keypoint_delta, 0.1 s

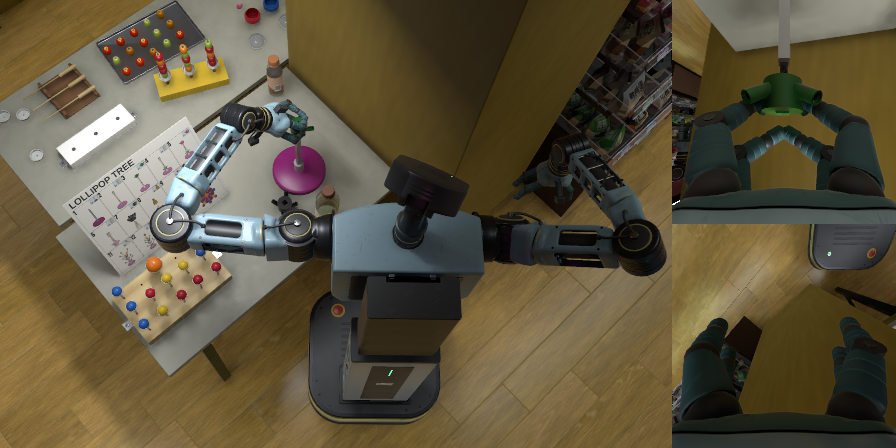R 577 1654 766, 0 100 0, -100 0 1, 112, tips 19 -66 131, 19 66 131, -19 66 131, -19 -66 131. L -51 1612 935, 63 68 37, -52 0 86, 34, tips 18 23 130, 19 -27 131, -19 -5 124, -19 5 125. Base. Camera 1897, 2 93 37, 100 -3 0

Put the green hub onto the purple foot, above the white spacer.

R500500500 L495508503514499482496497506t500467485i501550468m500526481r500475481 B500500500
